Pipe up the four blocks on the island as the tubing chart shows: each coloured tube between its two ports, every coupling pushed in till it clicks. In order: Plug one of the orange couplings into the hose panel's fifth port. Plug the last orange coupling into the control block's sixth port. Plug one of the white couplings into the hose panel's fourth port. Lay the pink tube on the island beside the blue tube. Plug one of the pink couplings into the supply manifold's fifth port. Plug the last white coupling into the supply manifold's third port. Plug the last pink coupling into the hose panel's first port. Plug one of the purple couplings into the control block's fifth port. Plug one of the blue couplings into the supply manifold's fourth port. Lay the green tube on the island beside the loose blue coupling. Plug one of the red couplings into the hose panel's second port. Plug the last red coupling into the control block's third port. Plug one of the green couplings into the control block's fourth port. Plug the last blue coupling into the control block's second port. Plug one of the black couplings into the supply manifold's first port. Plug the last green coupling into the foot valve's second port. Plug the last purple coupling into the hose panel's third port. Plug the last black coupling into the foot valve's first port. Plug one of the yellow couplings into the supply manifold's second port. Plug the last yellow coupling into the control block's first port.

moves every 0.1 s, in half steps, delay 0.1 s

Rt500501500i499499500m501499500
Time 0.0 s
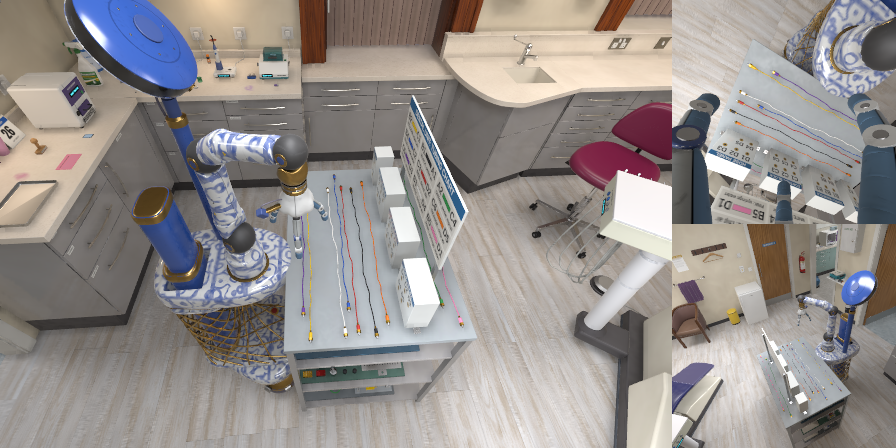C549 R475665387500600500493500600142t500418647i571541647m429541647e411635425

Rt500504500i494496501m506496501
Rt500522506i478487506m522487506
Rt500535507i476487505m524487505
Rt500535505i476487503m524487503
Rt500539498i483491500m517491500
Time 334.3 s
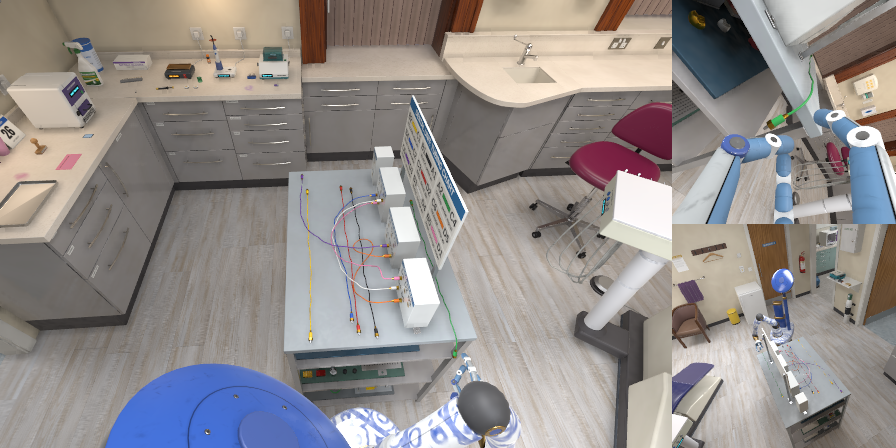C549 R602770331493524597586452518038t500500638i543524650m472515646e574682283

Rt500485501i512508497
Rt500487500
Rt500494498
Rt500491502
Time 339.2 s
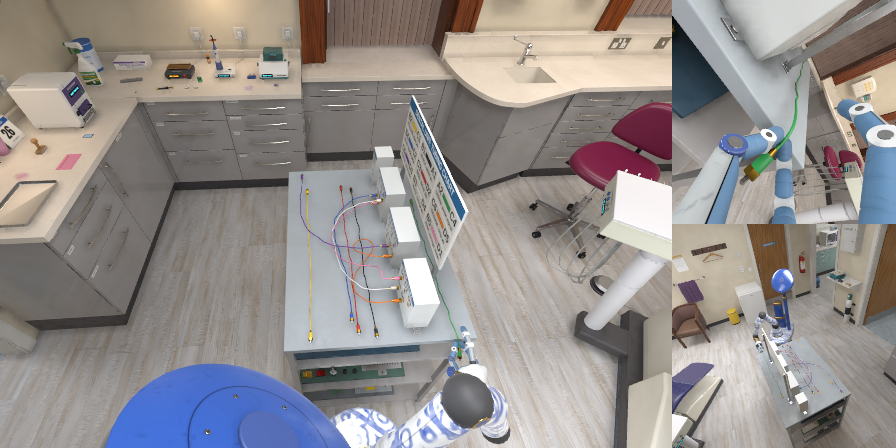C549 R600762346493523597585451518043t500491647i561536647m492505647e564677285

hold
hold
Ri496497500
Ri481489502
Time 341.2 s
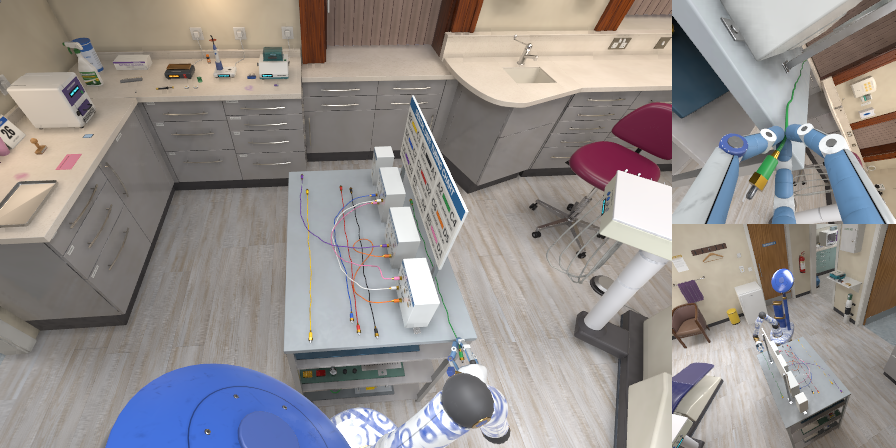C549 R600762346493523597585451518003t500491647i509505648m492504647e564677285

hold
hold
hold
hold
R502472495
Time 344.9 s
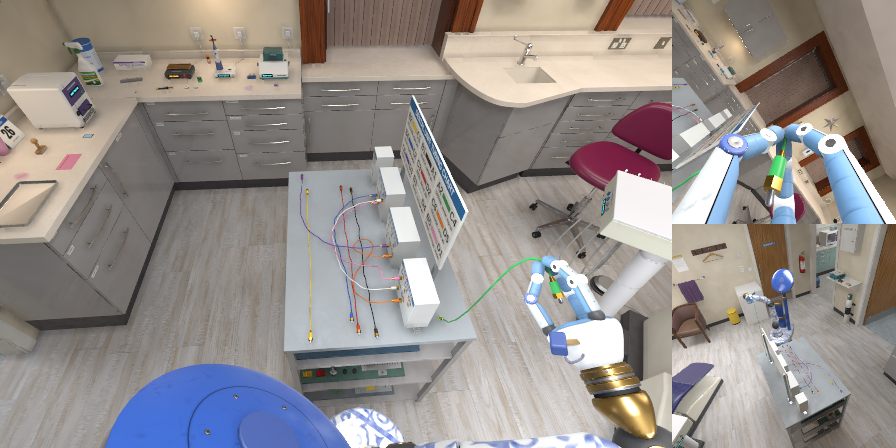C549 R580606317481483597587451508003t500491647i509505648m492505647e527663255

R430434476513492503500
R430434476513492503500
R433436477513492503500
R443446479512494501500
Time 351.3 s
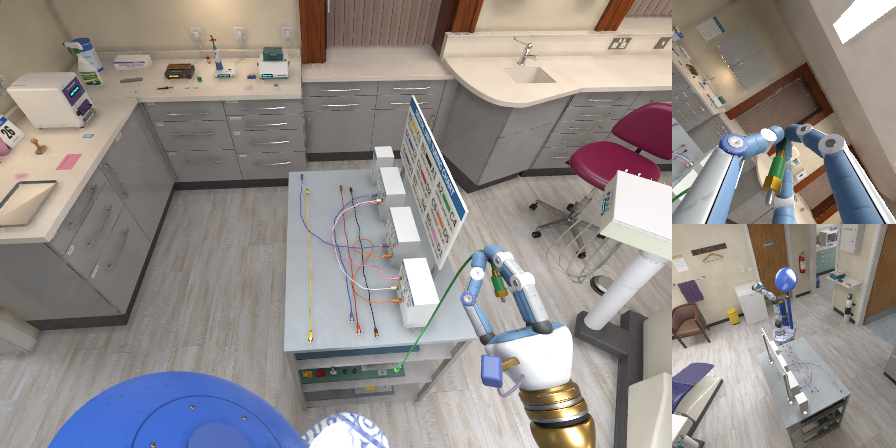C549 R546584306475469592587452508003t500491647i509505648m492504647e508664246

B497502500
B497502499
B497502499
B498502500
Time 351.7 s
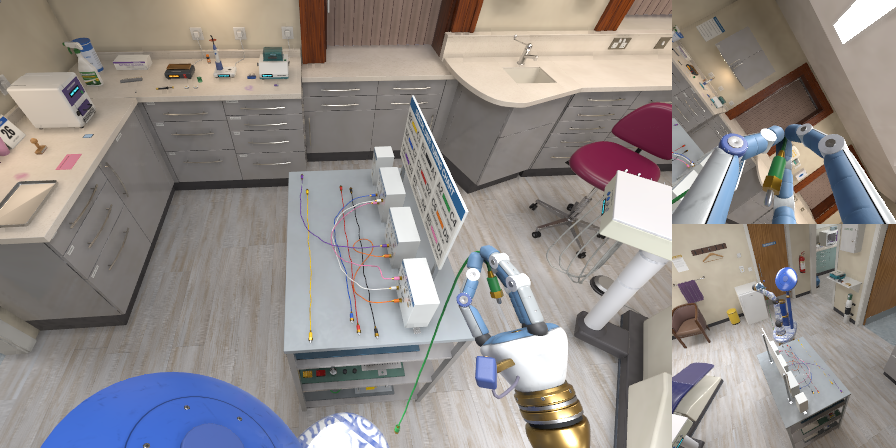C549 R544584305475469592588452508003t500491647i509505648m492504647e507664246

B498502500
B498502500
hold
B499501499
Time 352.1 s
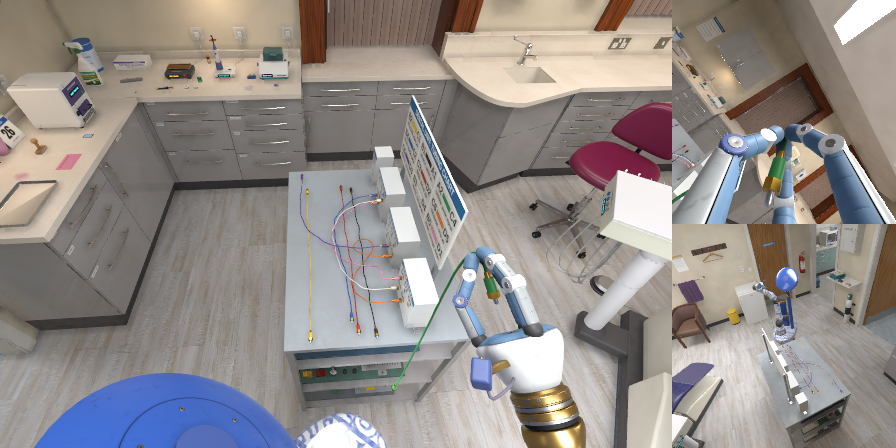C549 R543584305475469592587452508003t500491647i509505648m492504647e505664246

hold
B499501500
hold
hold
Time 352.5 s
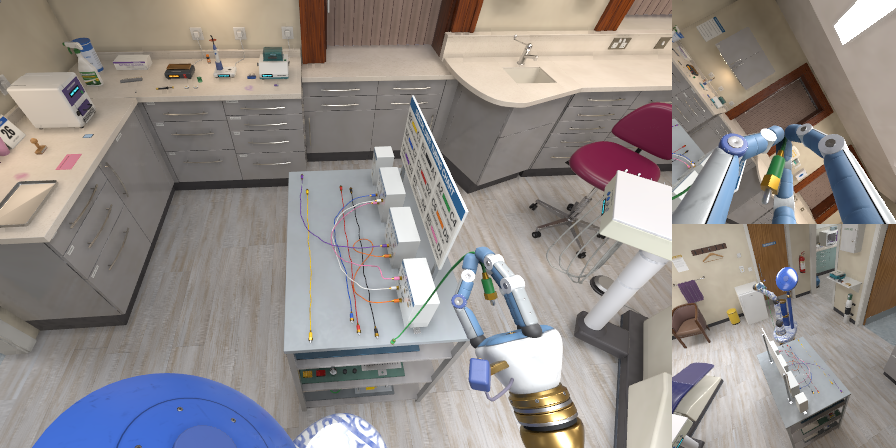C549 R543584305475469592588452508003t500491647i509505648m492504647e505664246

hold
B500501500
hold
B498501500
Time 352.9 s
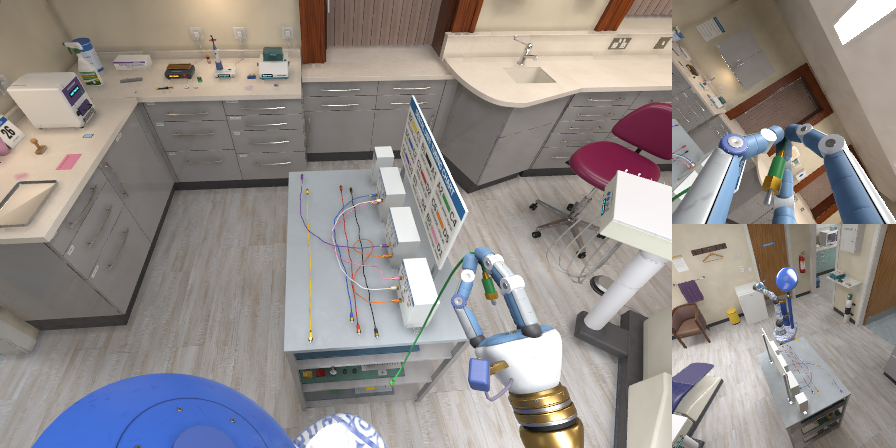C549 R542584305475469592587452508003t500491647i509505648m492504647e505664246

B498501499
B498502499
B498502500
B497502500
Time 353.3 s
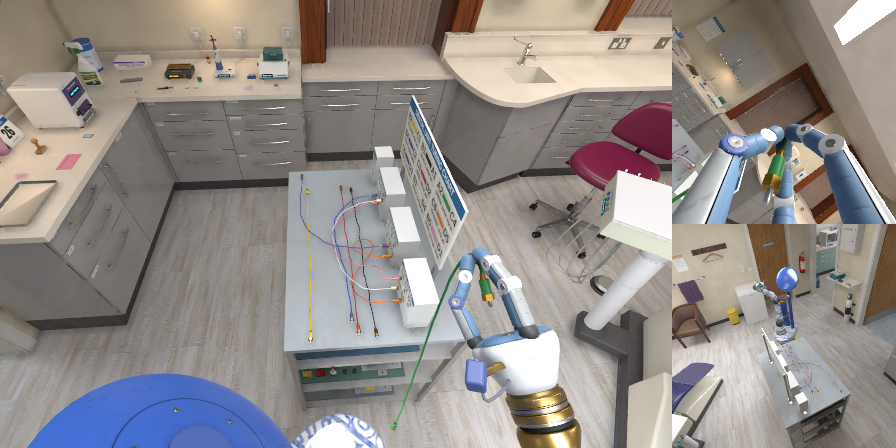C549 R542584304475469592588452508003t500491647i509505648m492504647e504664245

B497502499
B497503499
B497503500
B497503500
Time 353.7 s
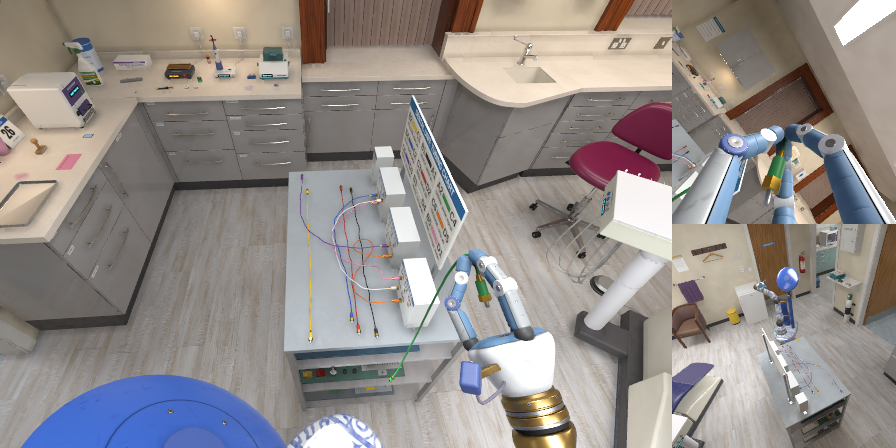C549 R540584304475469592588452507003t500491647i509505648m492504647e502664245

B497503499
B496504499
B496504499
B496503499
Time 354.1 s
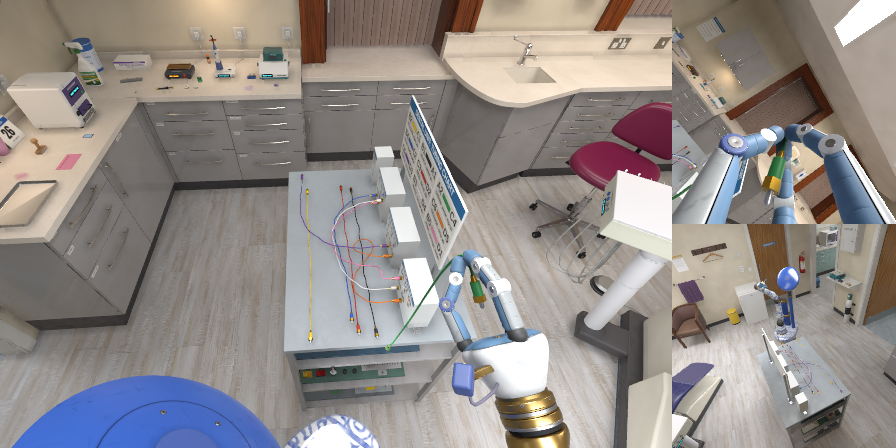C549 R538584303475469592588452507003t500491647i509505648m492504647e500664244

B496503500
B496504500
B496504499
B496504499
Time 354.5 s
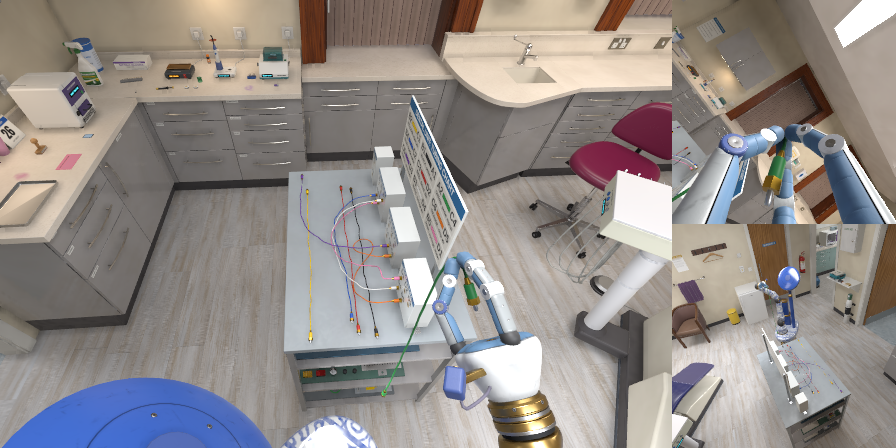C549 R536584303476469592588452507003t500491647i509505648m492504647e498664244

B496504499
B496504499
B496503499
B496503500
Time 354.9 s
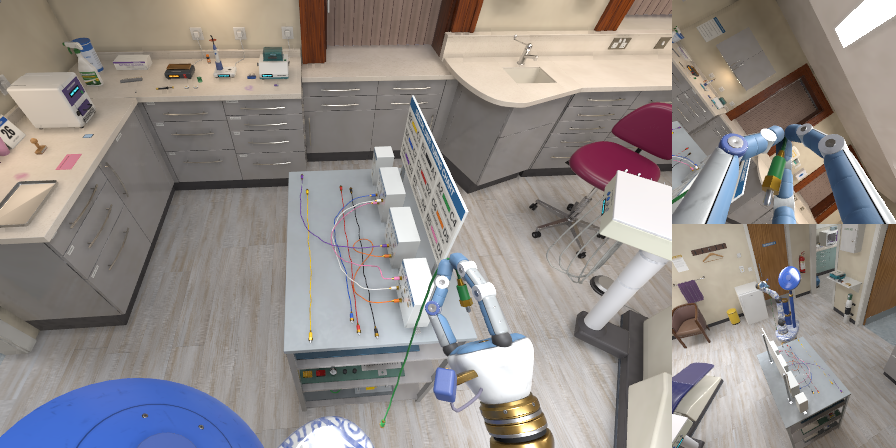C549 R534584302476469592588452507003t500491647i509505648m492504647e496664243

B496504500
B496504499
B497503499
B497503499
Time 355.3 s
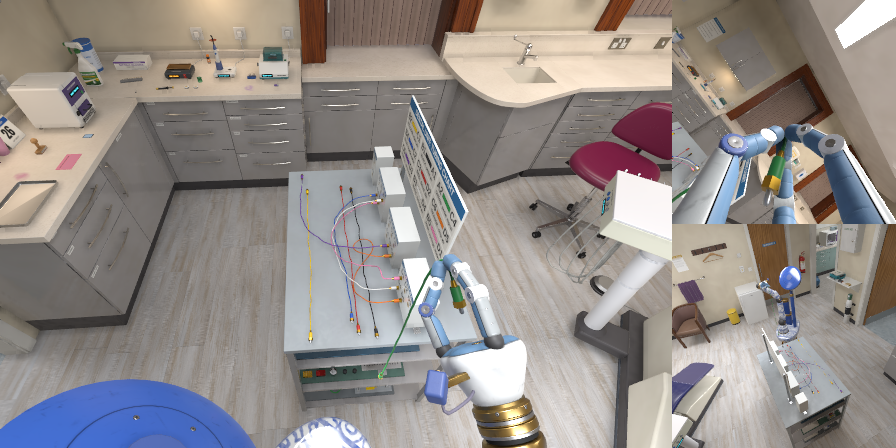C549 R532584301476469592588452507003t500491647i509505648m492504647e494664243

B497503500
B497503500
B497502499
B497502499
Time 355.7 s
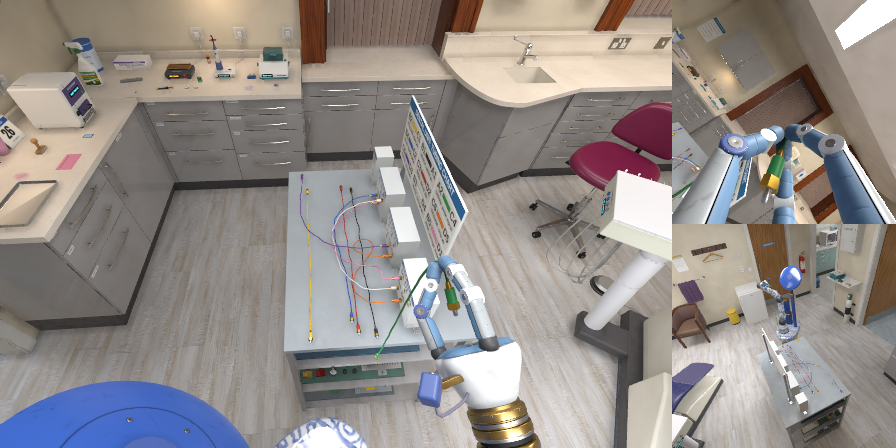C549 R530584301476469592588452507003t500491647i509505648m492504647e492664243

B498502500
B498502500
hold
B499501500
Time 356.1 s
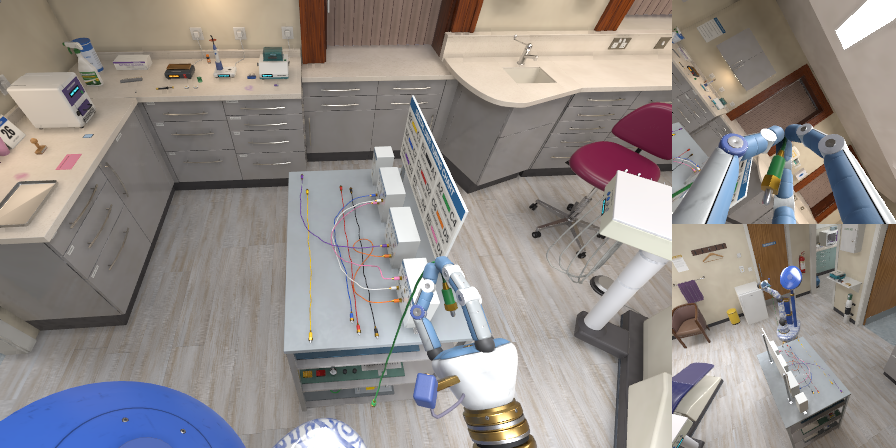C549 R529584301476469592588452507003t500491647i509505648m492504647e490664242

B499501500
hold
B499501500
hold
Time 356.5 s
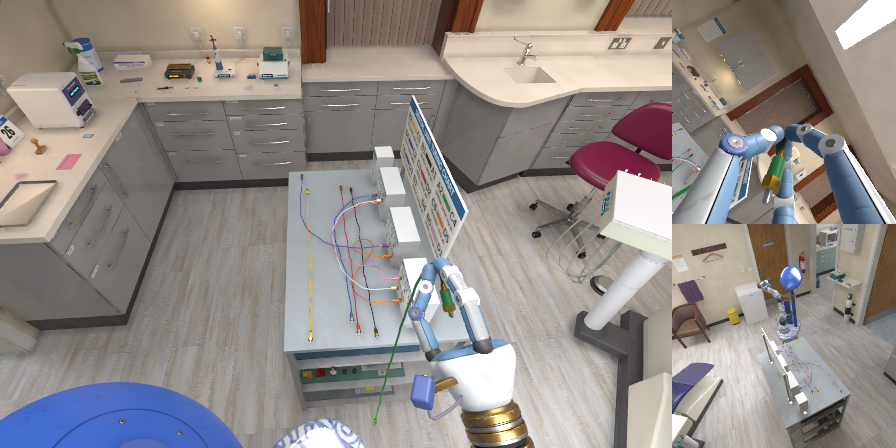C549 R529584300476469592588452507003t500491647i509505648m492504647e490664242

hold
hold
B499501499
hold
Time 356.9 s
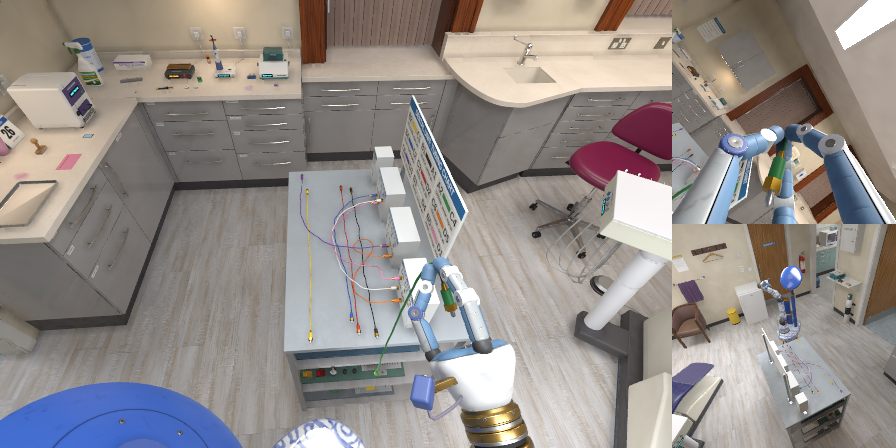C549 R529584300476469592588452507003t500491647i509505648m492504647e490664242

B499501500
B498501500
B498502500
B498502500
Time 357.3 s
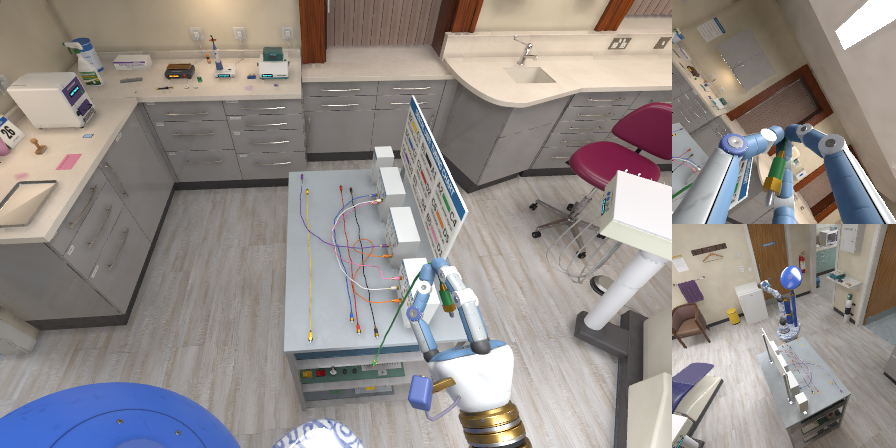C549 R528584300476469592588452506003t500491647i509505648m492504647e489664242

B498502499
B497503499
B497503499
B497503500
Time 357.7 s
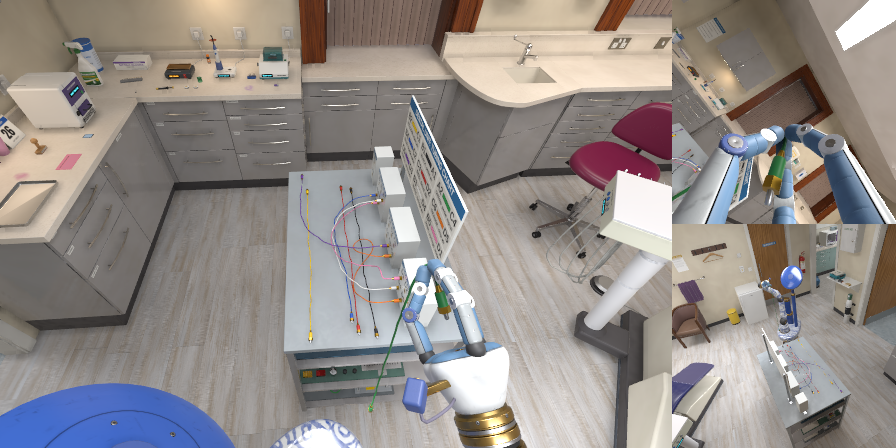C549 R526584300477469592588452506003t500491647i509505648m492504647e488664242

B496503500
B496503499
B496503499
B496504499
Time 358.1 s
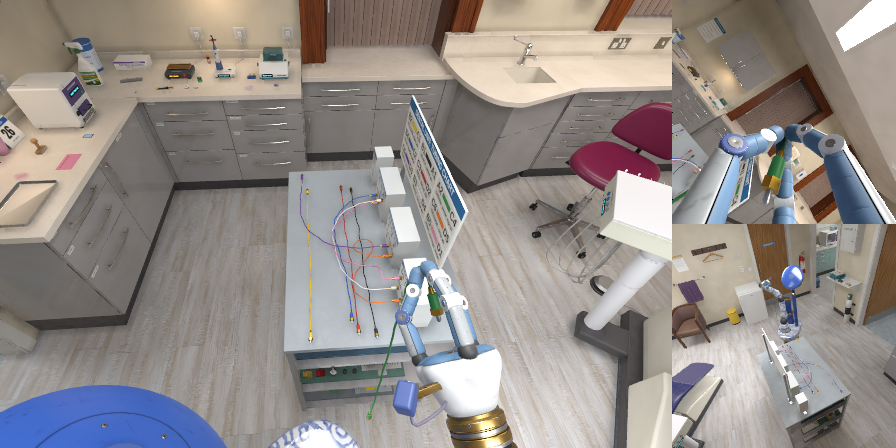C549 R524584299477469592588452506003t500491647i509505648m492504647e486664241

B496504499
B496504499
B496504500
B496504500
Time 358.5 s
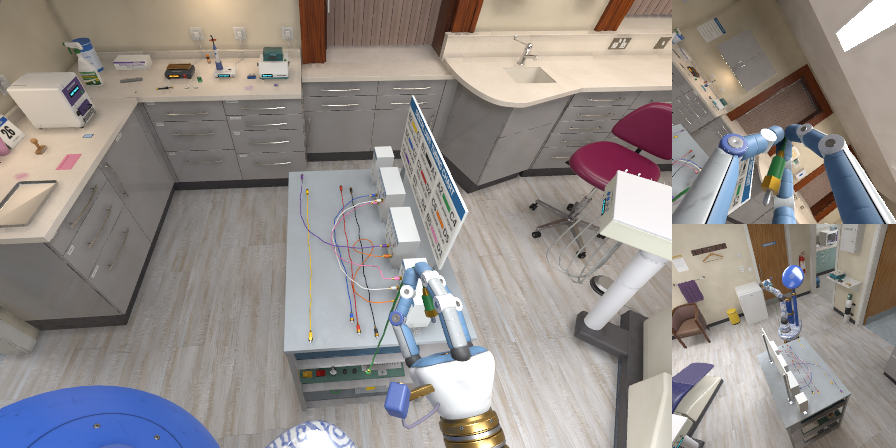C549 R522584299477469592588452506003t500491647i509505648m492504647e483664241

B496503499
B496503499
B496504499
B496504499
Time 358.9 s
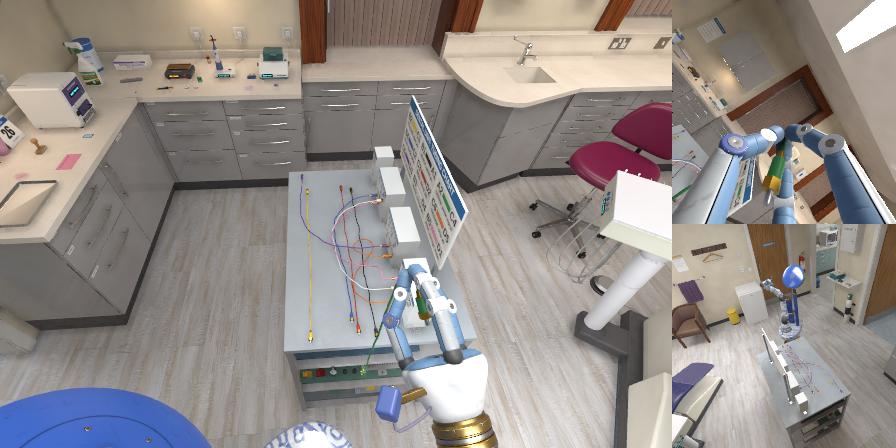C549 R520584298477469592588452506003t500491647i509505648m492504647e481664240

B496504499
B497503500
B497503500
B496503499
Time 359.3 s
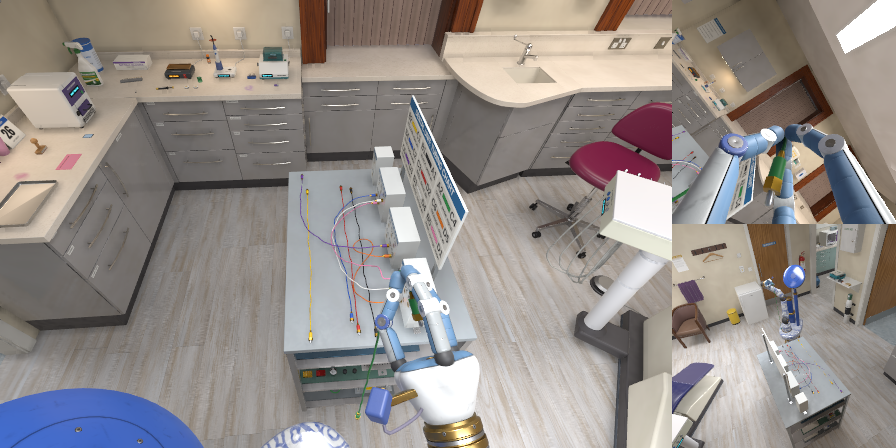C549 R518584298477469592588452506003t500491647i509505648m492504647e479664240

B496503499
B497503500
B498503500
B498502499
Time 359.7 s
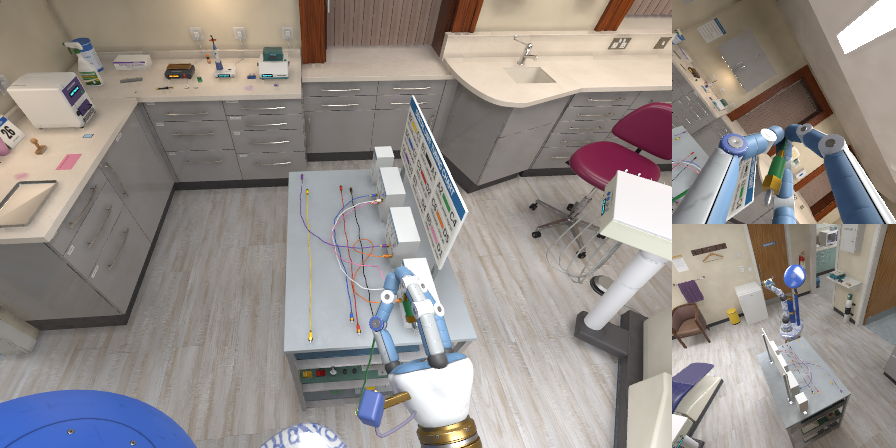C549 R516584297477469592588452505003t500491647i509505648m492504647e477664239

B498502499
B498502500
B498502500
hold
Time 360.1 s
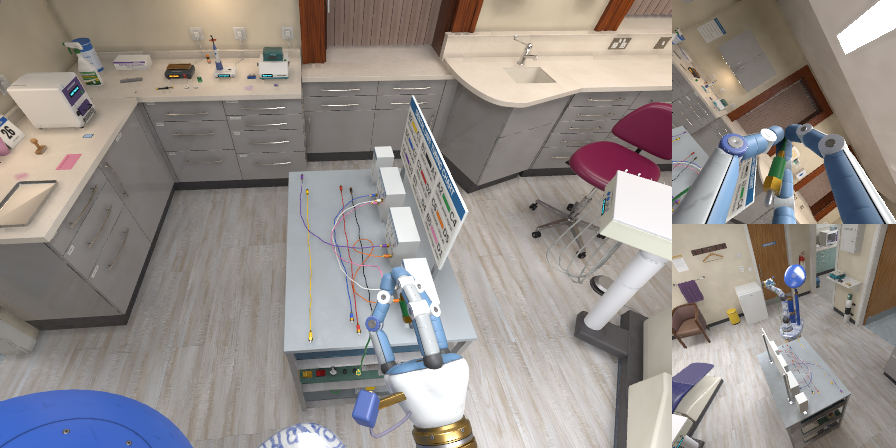C549 R515584297478469592588452505003t500491647i509505648m492504647e476664239

B499501500
hold
hold
hold
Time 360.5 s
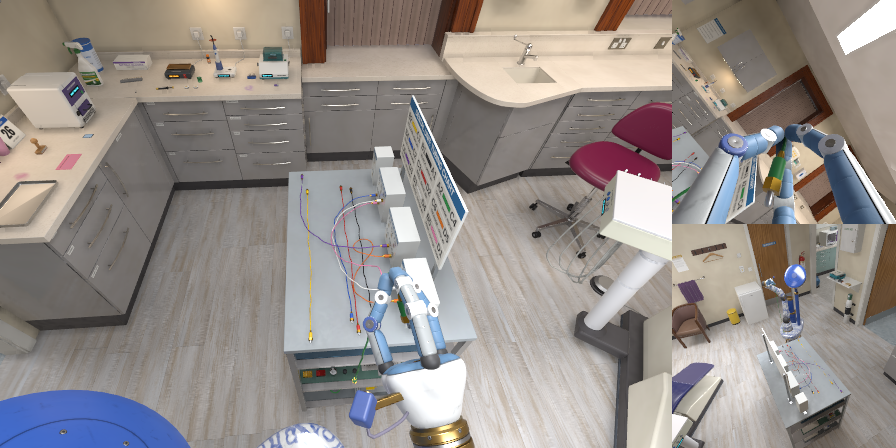C549 R515584297478469592588452505003t500491647i509505648m492504647e475664239

B499500500
hold
B499501499
hold
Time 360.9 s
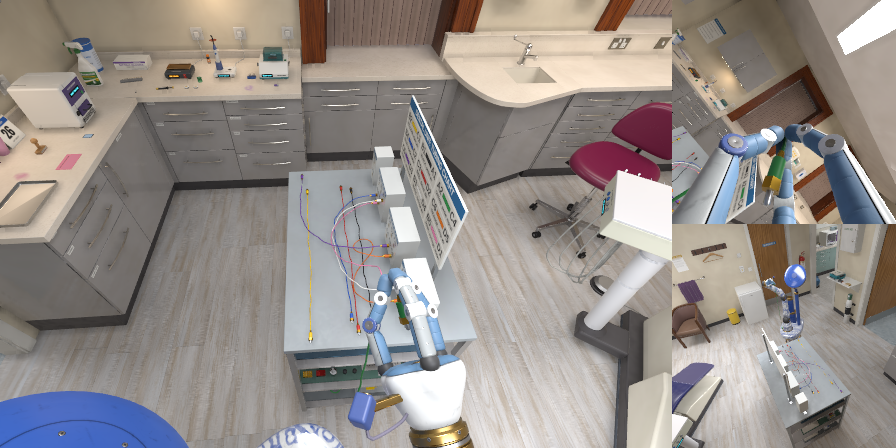C549 R515584296478469592588452505003t500491647i509505648m492504647e475664239

B499501500
B498502500
B497502500
B498502500
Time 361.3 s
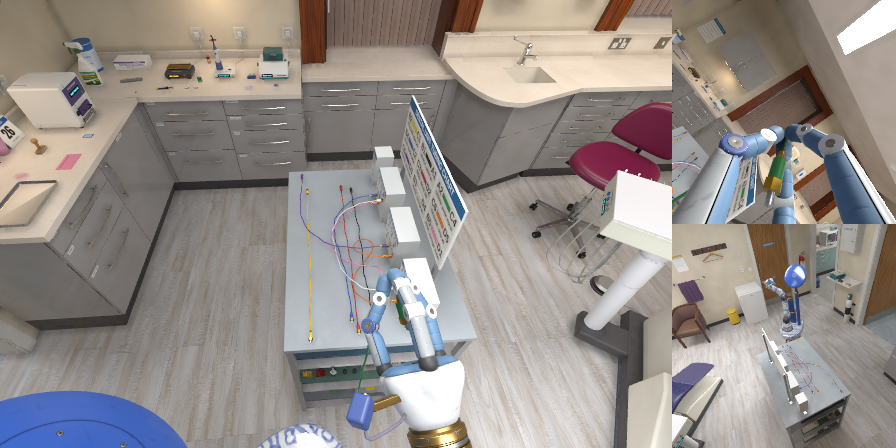C549 R514584296478469592588452505003t500491647i509505648m492504647e474664239

B498502499
B497503499
B497503500
B497503500
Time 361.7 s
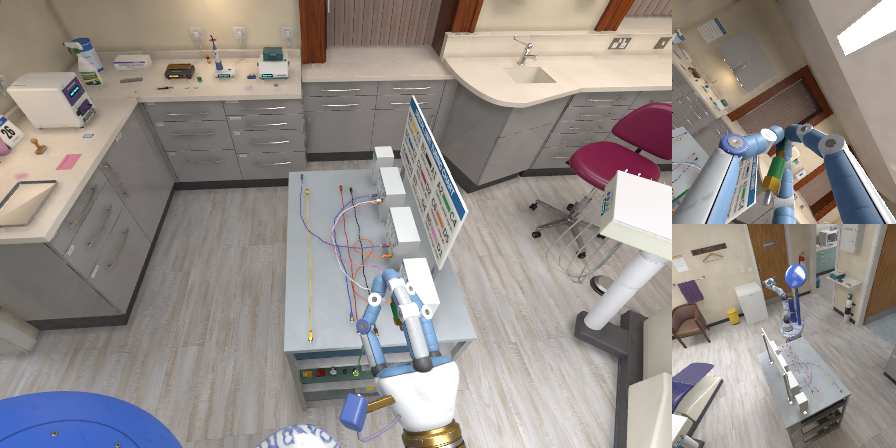C549 R512584296478469593588452505003t500491647i509505648m492504647e473664238

B497503499
B496503499
B496503499
B496503499
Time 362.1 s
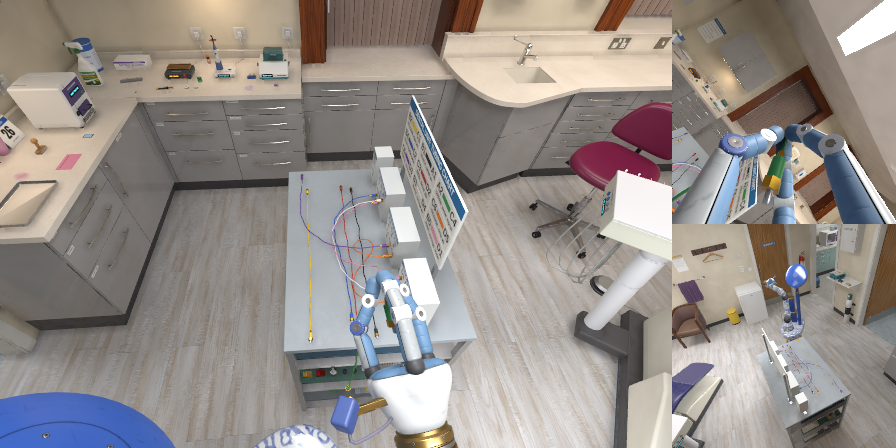C549 R510584296478469593588452505003t500491647i509505648m492504647e471664238

B496504499
B496504500
B496504500
B496504499
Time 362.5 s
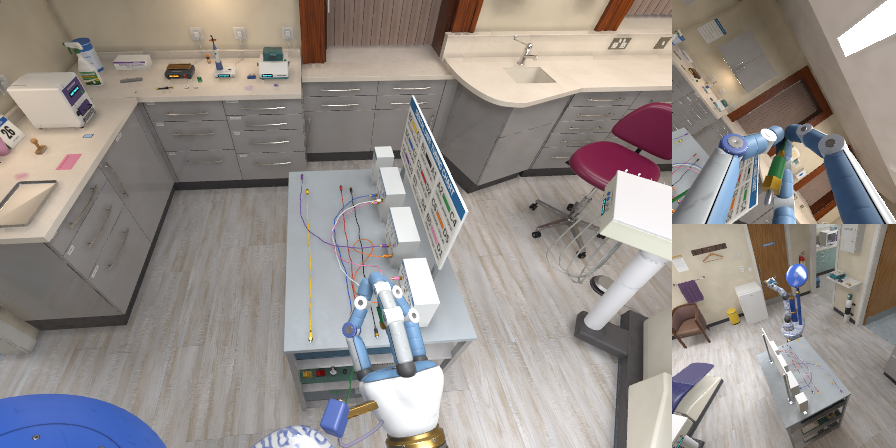C549 R508584295478469593588452505003t500491647i509505648m492504647e469664237

B496504499
B496503499
B496503499
B496504499
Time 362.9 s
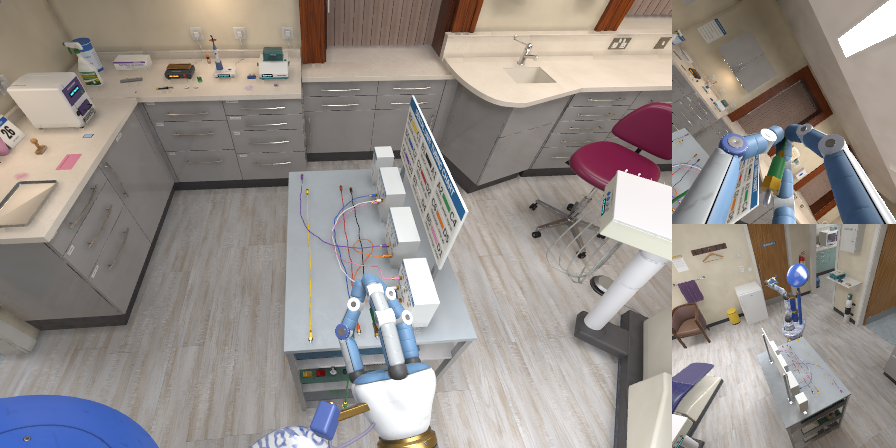C549 R506584294478469593588452504003t500491647i509505648m492504647e467664237

B496504500
B496503500
B496503499
B497503499
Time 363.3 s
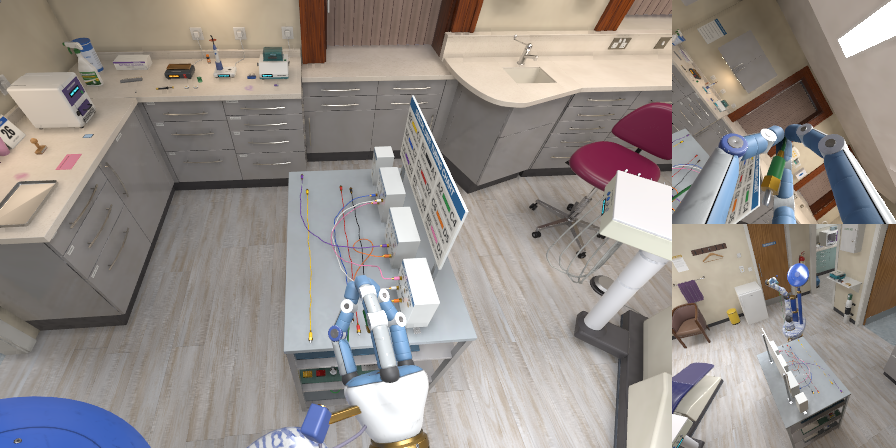C549 R504584294479469593588452504003t500491647i509505648m492504647e464664236

B497503499
B497503500
B497503500
B497503499
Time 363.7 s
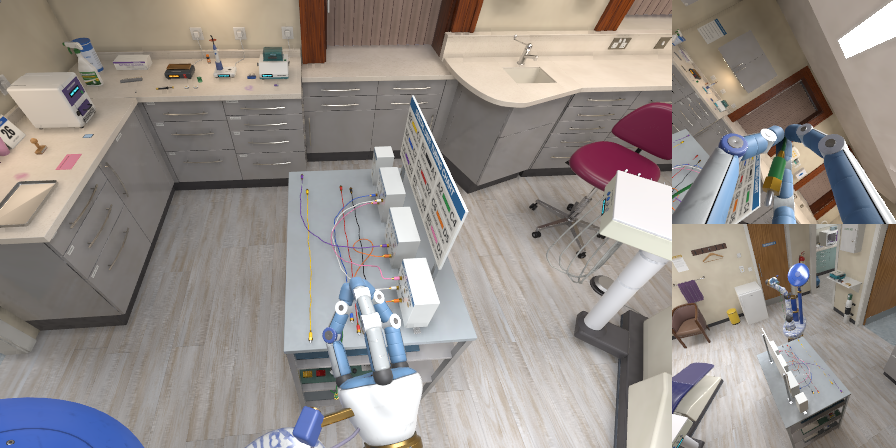C549 R502584293479469593588452504003t500491647i509505648m492504647e463664236

B498502499
B498502500
B498502500
hold
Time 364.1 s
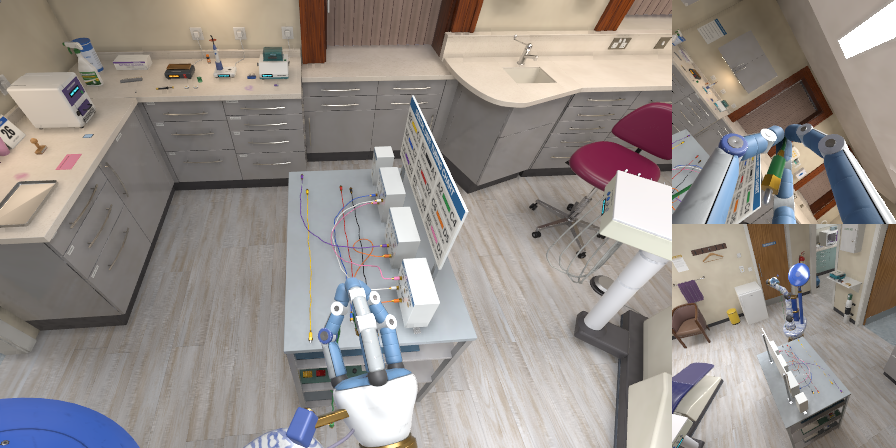C549 R501584293479469593588452504003t500491647i509505648m492504647e461664236

B499501500
hold
B499501500
hold
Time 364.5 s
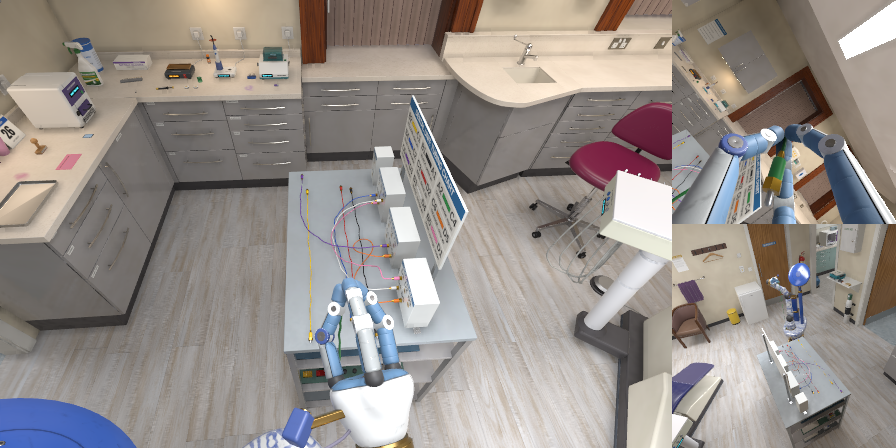C549 R500584293479469593588452504003t500491647i509505648m492504647e460664236

hold
hold
B499500500
B499501499
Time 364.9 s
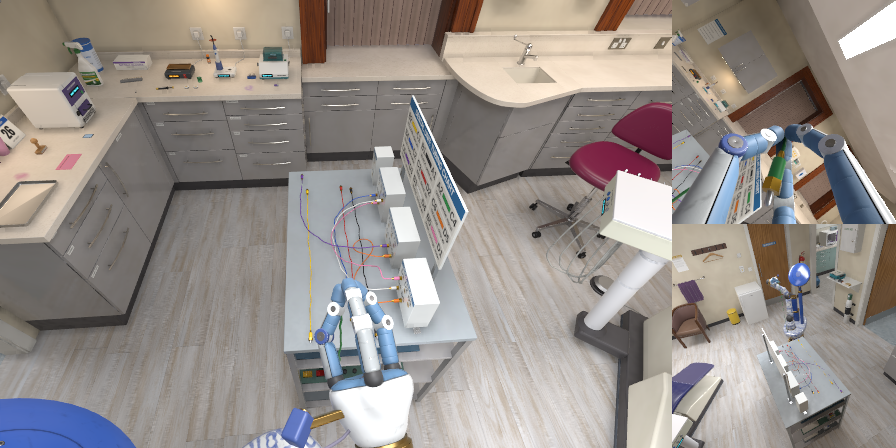C549 R500584293479469593588452504003t500491647i509505648m492504647e460664236

B499501499
B499501500
B498502500
B498502500
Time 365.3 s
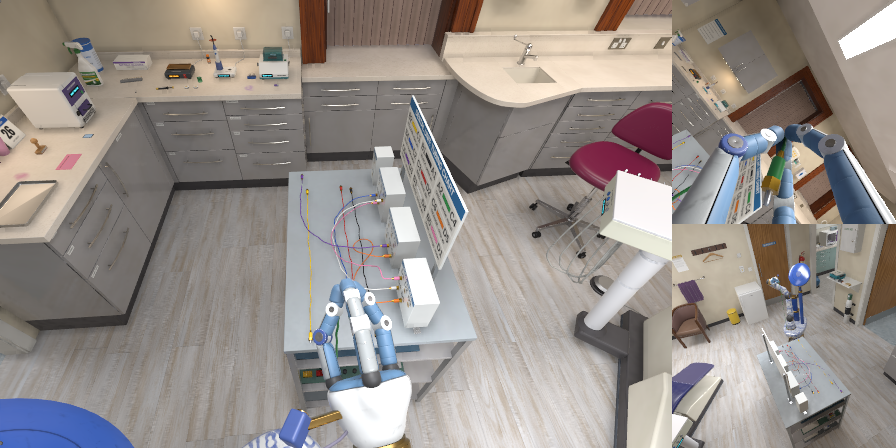C549 R500584293479469593588452504003t500491647i509505648m492504647e460664235

B497502500
B497502499
B497503499
B497503500
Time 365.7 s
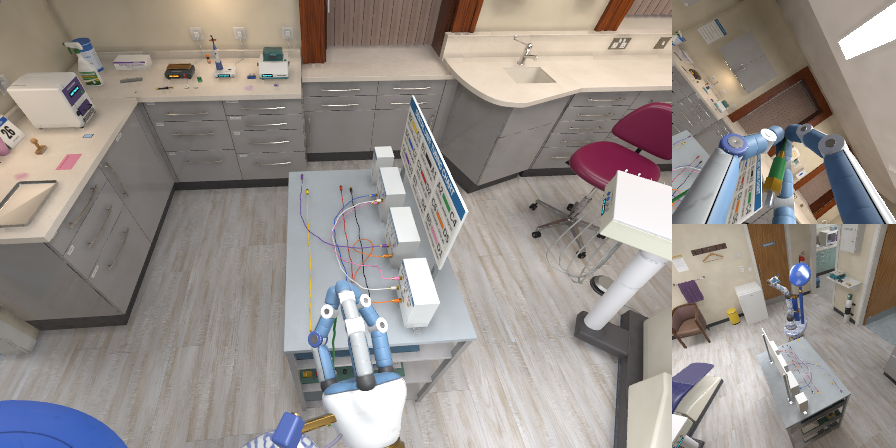C549 R498584292479469593588452504003t500491647i509505648m492504647e458664235

B497503500
B497503499
B497503499
B496504499
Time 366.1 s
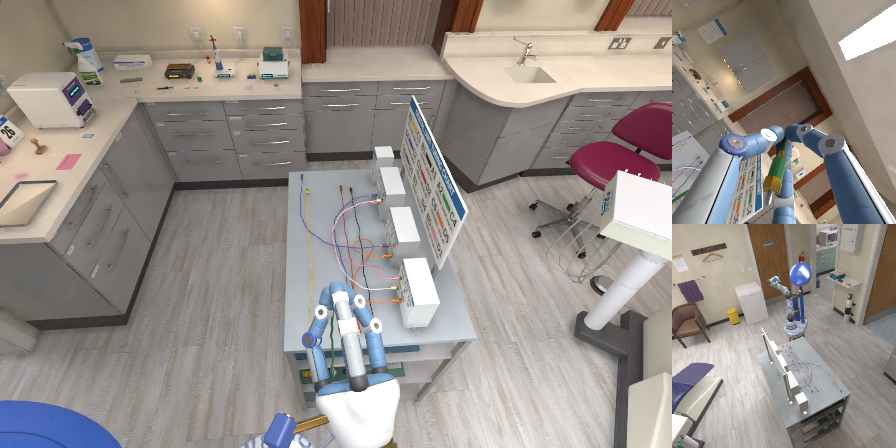C549 R496584292479469593588452504003t500491647i509505648m492504647e456664235

B496504499
B496503499
B496503500
B496504500
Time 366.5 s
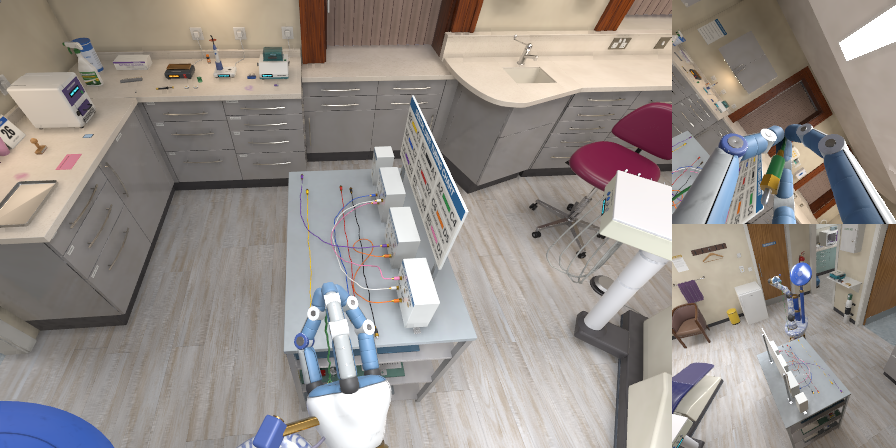C549 R495584291480469593588452503003t500491647i509505648m492504647e454664234

B496504499
B496504499
B496504499
B496504499
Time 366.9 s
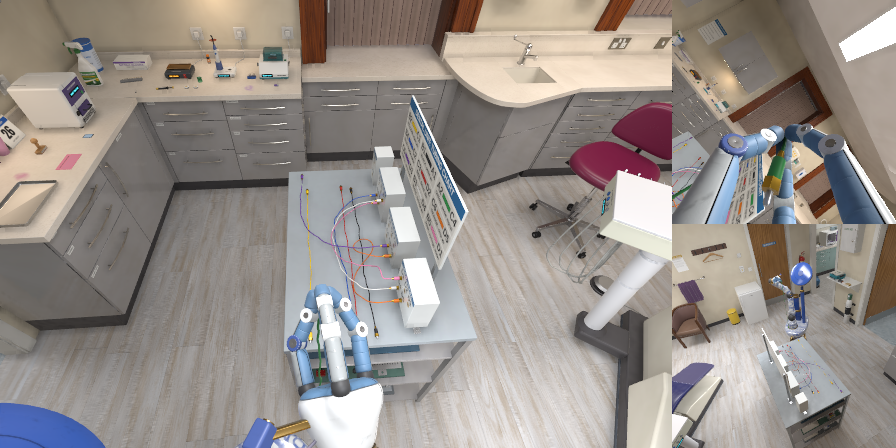C549 R493584291480469593588452503003t500491647i509505648m492504647e452664234

B496503499
B496503500
B496504500
B496504499
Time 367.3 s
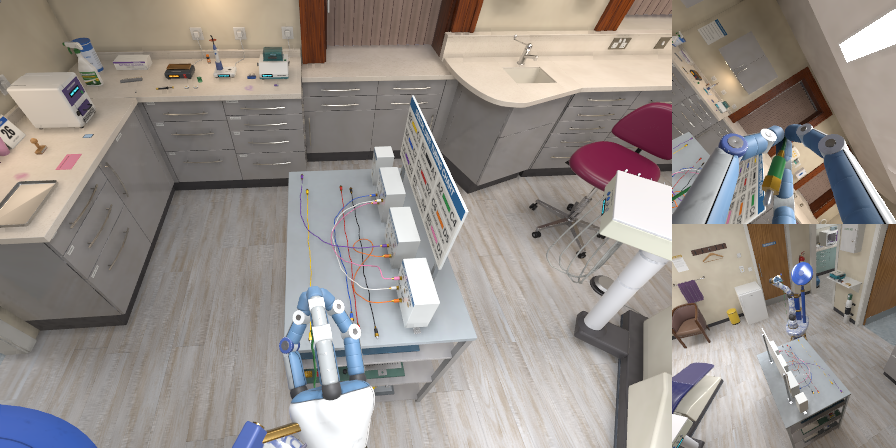C549 R490584290480469593588452503003t500491647i509505648m492504647e450664233

B497503499
B497503499
B497503500
B497502500
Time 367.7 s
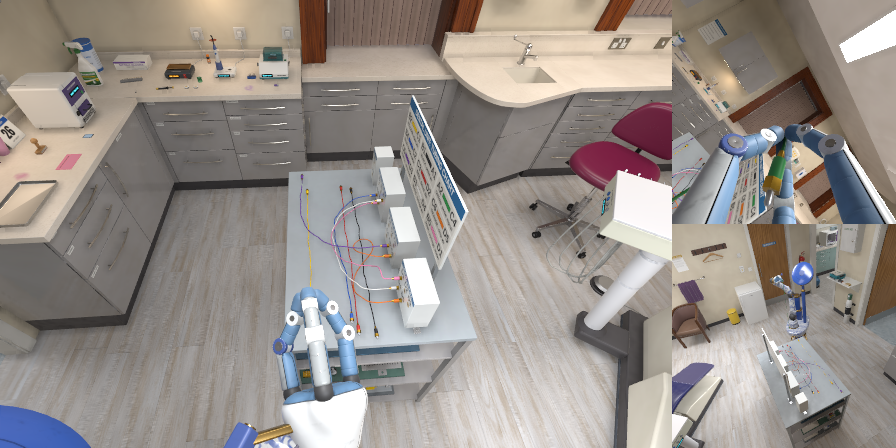C549 R489584290480469593588452503003t500491647i509505648m492504647e448664233

B497502499
B498502499
B498502500
B498502500
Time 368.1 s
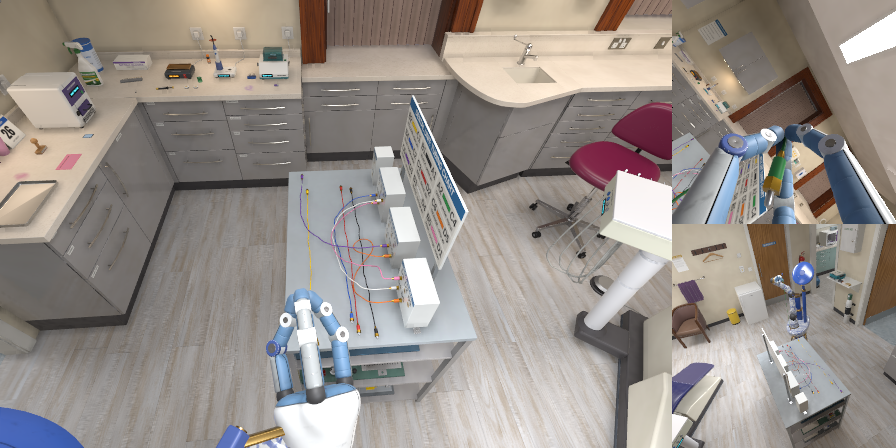C549 R487584290480469593588452503003t500491647i509505648m492504647e446664233

hold
B499501500
hold
B499501500
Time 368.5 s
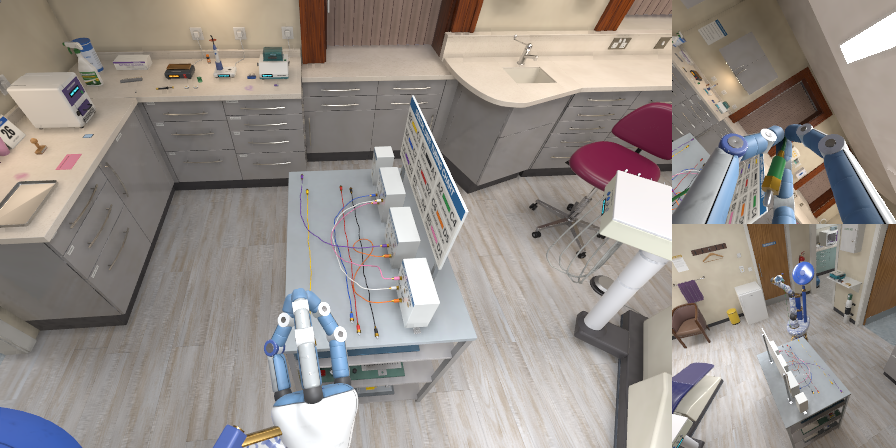C549 R487584290480469593588452503003t500491647i509505648m492504647e445664233

hold
hold
hold
B499501499
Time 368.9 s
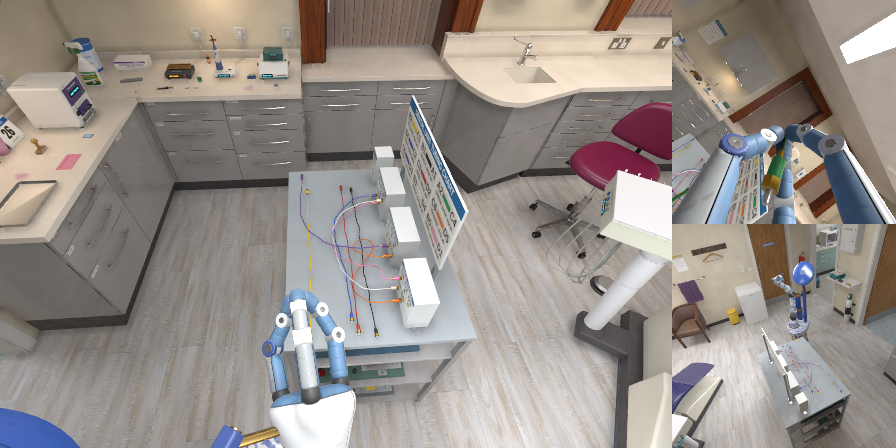C549 R486584289480469593588452503003t500491647i509505648m492504647e445664233

B498502499
B497502500
B497503500
B497503499
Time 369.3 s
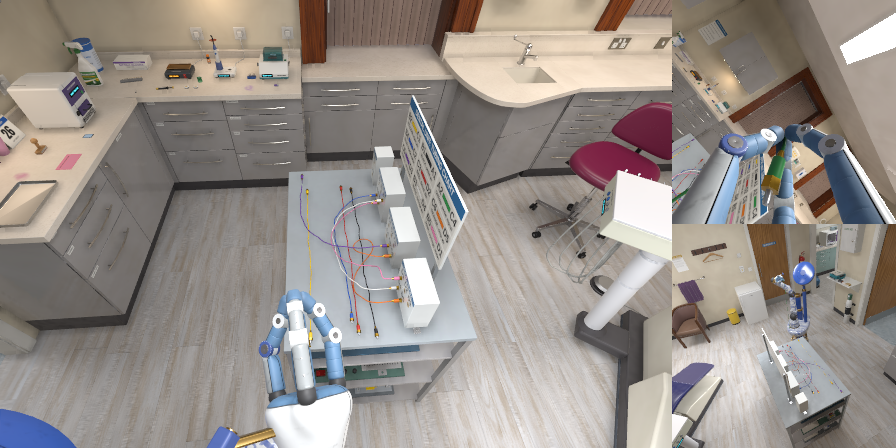C549 R485584289480469593588452503003t500491647i509505648m492504647e444664232

B496503499
B496503500
B496504499
B497504499
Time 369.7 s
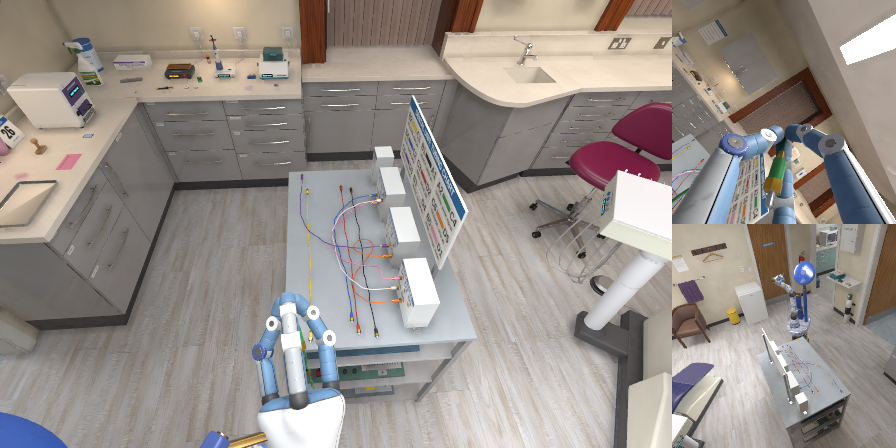C549 R483584288481469593588452503003t500491647i509505648m492504647e442664232

B497503499
B496503500
B496503500
B497503499
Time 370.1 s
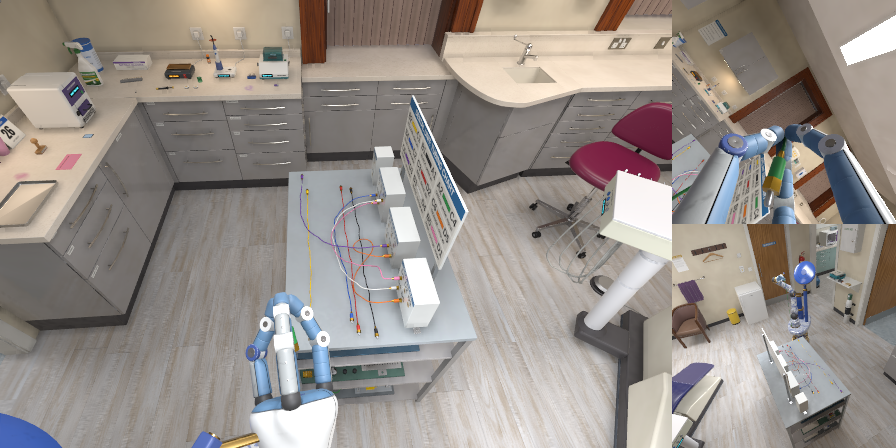C549 R481584288481469593588452502003t500491647i509505648m492504647e440664232

hold
B499501500
hold
hold
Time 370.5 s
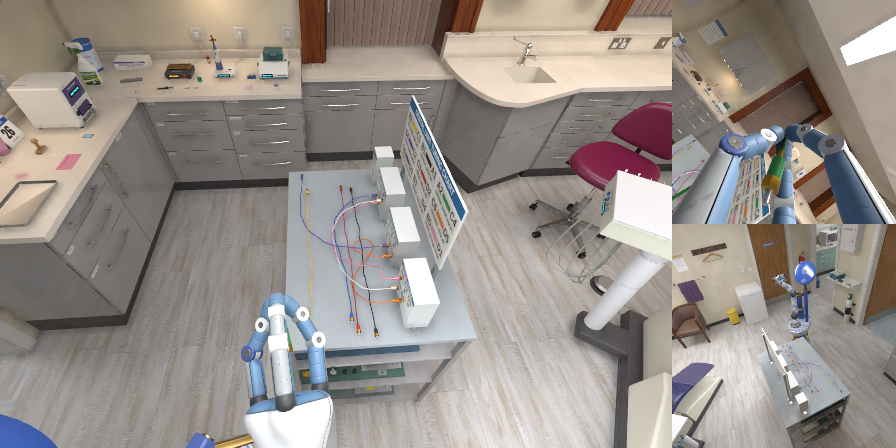C549 R480584288481469593588452502003t500491647i509505648m492504647e439664232

B500503499
B500504498
hold
B500501500
